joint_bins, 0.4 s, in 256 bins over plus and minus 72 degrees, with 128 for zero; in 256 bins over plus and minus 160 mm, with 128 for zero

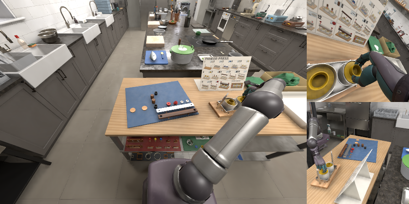R joints 49 55 -6 47 25 44 -34, 558 -540 958, 0 -1 -100, 87 -50 0, 32, tips 15 23 124, 24 70 125, 6 69 125, -10 43 56, -22 42 51. Torso joints 627. Base. Head 0 48. Camera 21 151 1511, 67 0 -74, 0 -100 0

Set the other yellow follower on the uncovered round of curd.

128 129 128 129 128 127 127 45 128 119 131 128 133 129 128 132 129 128 128 128 128 128 128 128 128 128 128 128 128
